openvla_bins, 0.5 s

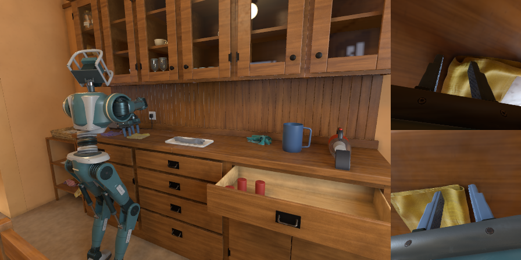R -583 44 1835, 16 98 15, -93 10 35, 40. L -543 19 1949, 17 97 15, 93 -11 -36, 40. Base. Camera 599, -3 -98 -20

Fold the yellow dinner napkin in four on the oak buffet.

112 127 133 128 128 128 103 109 127 134 128 128 128 101 128 128 128
